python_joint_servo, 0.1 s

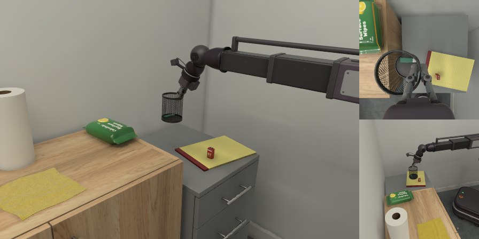R joints -48 145 145 -1 -61 1, 632 639 273, 33 35 -88, 73 -68 1, 5. Torso joints 624. Camera -459 676 601, 93 -4 -36, -3 -100 3
arm.servo_j([-0.835, 0.145, 0.145, -0.015, -1.068, 0.021])
arm.gripper.move(0.005)
torso.move(0.624)

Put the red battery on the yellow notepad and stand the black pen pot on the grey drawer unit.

arm.gripper.move(0.000)
torso.move(0.603)
